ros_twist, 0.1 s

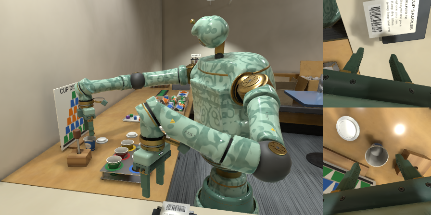R 643 -231 102, 0 1 -100, -25 97 1, 78. L 472 336 132, 1 0 -100, 75 66 0, 57. Base. Camera 609 872 518, -28 -92 -28, -96 29 -1

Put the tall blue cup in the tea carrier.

right_twist: {linear: {x: 0.002, y: -0.001, z: -0.079}, angular: {x: 0.00, y: 0.00, z: 0.00}}
right_gripper: {position: 0.078}
left_twist: {linear: {x: 0.000, y: 0.000, z: 0.000}, angular: {x: 0.00, y: 0.00, z: 0.00}}
left_gripper: {position: 0.057}
cmd_vel: {linear: {x: 0.000, y: 0.000}, angular: {z: 0.00}}
